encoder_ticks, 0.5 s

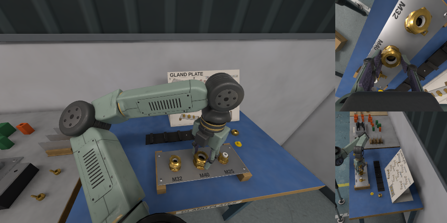R joints -37 106 55 133 53 102 -48, 452 -161 969, 0 0 -100, 83 55 0, 47. Torso joints 578. Base. Camera 243 -12 1324, 81 -11 -58, -13 -99 0
1626,3256,2673,3557,2656,3213,1497,47,578,0,0,2048

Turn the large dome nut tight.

1633,3245,2670,3558,2659,3225,2211,41,578,0,0,2048
